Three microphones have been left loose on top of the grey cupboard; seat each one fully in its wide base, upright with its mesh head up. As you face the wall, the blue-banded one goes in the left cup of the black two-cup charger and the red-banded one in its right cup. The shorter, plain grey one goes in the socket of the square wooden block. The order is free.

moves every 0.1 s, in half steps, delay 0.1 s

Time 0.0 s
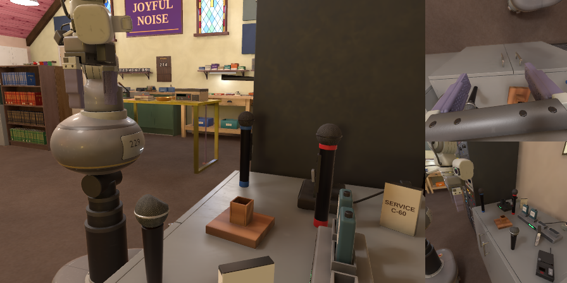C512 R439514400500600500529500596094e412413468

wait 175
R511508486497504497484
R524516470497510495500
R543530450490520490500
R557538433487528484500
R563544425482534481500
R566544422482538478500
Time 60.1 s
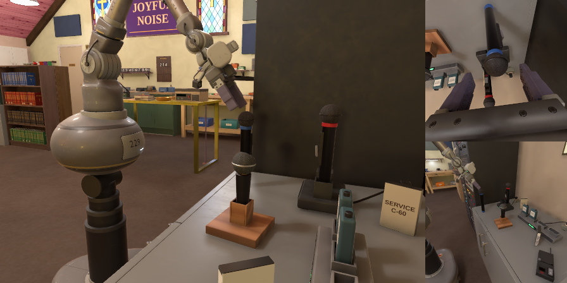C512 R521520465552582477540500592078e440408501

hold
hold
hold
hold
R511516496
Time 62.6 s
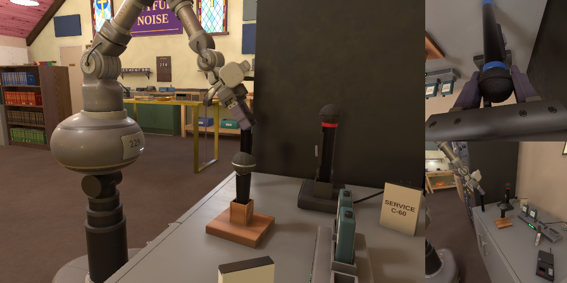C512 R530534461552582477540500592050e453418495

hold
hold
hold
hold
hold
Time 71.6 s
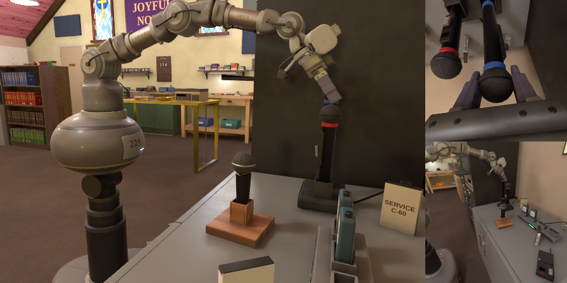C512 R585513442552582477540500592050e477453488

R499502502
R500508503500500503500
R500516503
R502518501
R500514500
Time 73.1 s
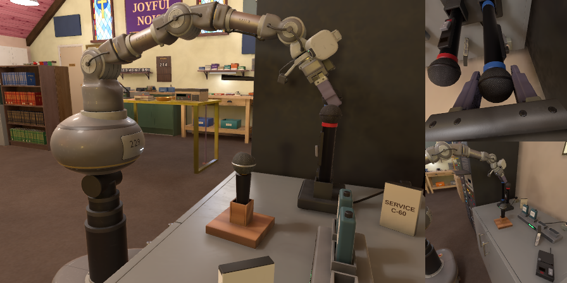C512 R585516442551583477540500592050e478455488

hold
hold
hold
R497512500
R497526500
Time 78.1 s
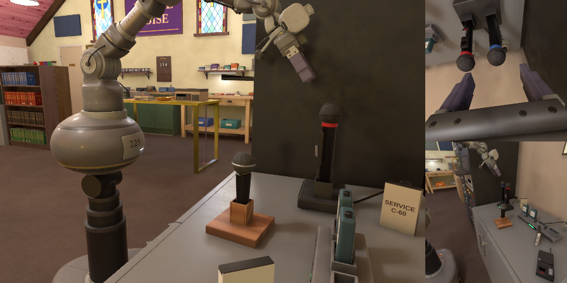C512 R568499450551583478540500592078e463428494

hold
hold
hold
hold
hold
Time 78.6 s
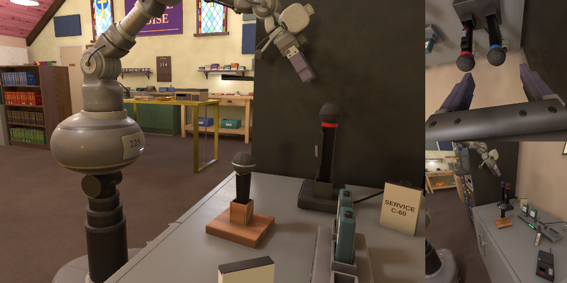C512 R568499450551583478540500592078e463428494

hold
hold
hold
hold
hold
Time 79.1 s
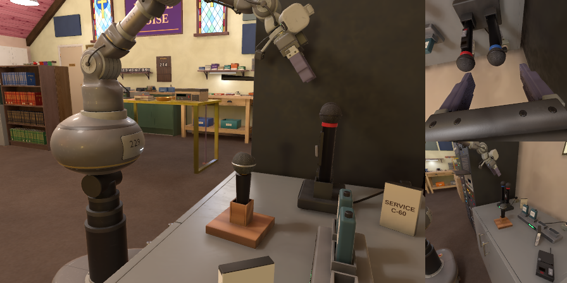C512 R568499450551583478540500592078e463428494

hold
hold
hold
hold
hold
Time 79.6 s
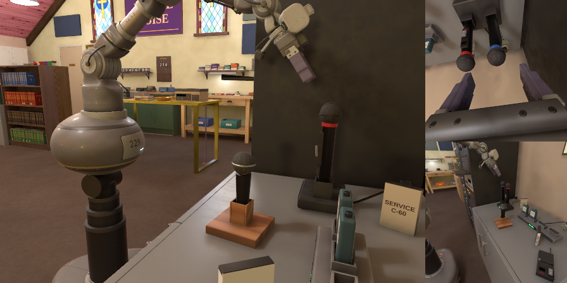C512 R568499450551583478540500592078e463428494

hold
hold
hold
hold
hold
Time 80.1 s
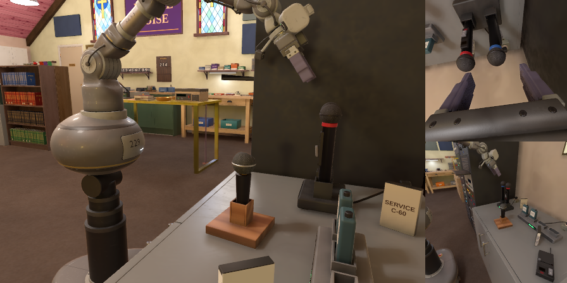C512 R568499450551583478540500592078e463428494

hold
hold
hold
hold
hold
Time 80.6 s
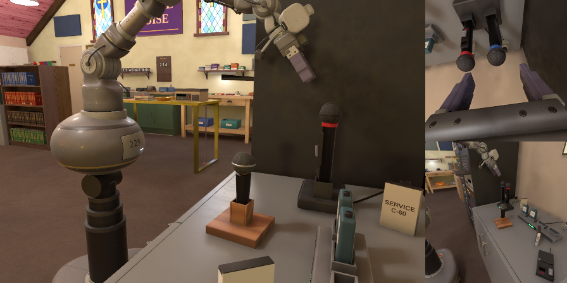C512 R568499450551583478540500592078e463428494

hold
hold
hold
hold
hold
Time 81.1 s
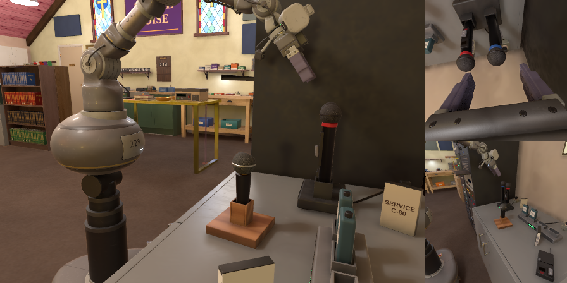C512 R568499450551583478540500592078e463428494

hold
hold
hold
hold
hold
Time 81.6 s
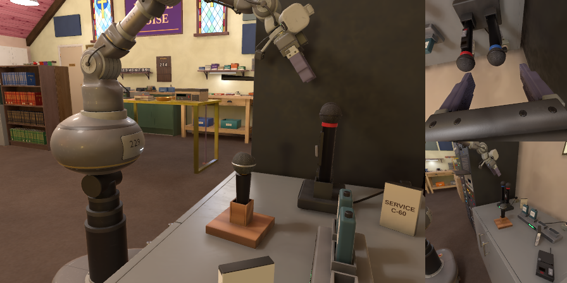C512 R568499450551583478540500592078e463428494

done
